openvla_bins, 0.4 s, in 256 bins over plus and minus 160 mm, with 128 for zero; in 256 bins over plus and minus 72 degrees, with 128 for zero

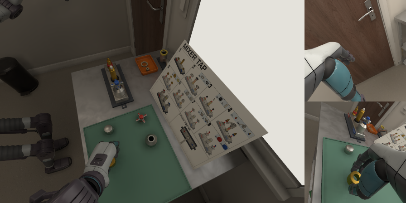R -157 221 520, -1 52 86, 18 -84 51, 31, tips 22 34 153, 34 85 155, 8 85 154. L -444 -640 862, -2 52 85, -91 34 -23, 119, tips 22 14 152, 30 -130 154, 6 -130 154. Base. Camera 618, 2 -52 -85

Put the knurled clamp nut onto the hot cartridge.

121 61 126 129 121 117 34 128 128 128 128 128 128 128 128 128 128 128 128 128 128 128 255 128 128 128 128 128 128 128 128 128 128 128 128
